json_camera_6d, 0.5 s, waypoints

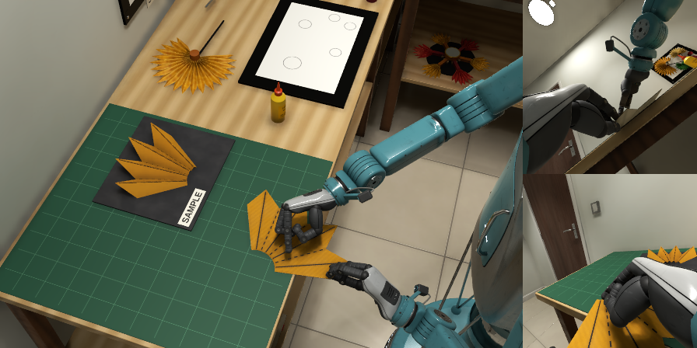R 58 151 1339, -29 96 0, -96 -29 -3, 0, tips 21 44 80, 17 48 124, 6 43 74. L 151 205 1338, -84 -11 52, 32 68 66, 0, tips 15 -39 125, 24 -53 126, 6 -54 126. Base. Camera 1196, -1 -60 -80
{"right": {"position": [0.058, 0.151, 1.339], "rotation": [0.034, 0.007, -0.999, -0.957, -0.290, -0.034], "gripper": 0.000, "thumb": [0.021, 0.044, 0.080], "index": [0.017, 0.048, 0.124], "middle": [0.006, 0.043, 0.074]}, "left": {"position": [0.151, 0.205, 1.338], "rotation": [0.434, -0.721, 0.541, 0.316, 0.684, 0.658], "gripper": 0.000, "thumb": [0.015, -0.039, 0.125], "index": [0.024, -0.053, 0.126], "middle": [0.006, -0.054, 0.126]}, "base": [0.000, 0.000, 0.000]}

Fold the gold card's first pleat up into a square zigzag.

{"right": {"position": [0.058, 0.151, 1.339], "rotation": [0.034, 0.007, -0.999, -0.957, -0.290, -0.034], "gripper": 0.000, "thumb": [0.021, 0.044, 0.080], "index": [0.017, 0.048, 0.125], "middle": [0.006, 0.043, 0.074]}, "left": {"position": [0.151, 0.205, 1.338], "rotation": [0.434, -0.721, 0.541, 0.316, 0.684, 0.658], "gripper": 0.000, "thumb": [0.018, -0.064, 0.113], "index": [0.021, -0.042, 0.120], "middle": [0.005, -0.042, 0.119]}, "base": [0.000, 0.000, 0.000]}
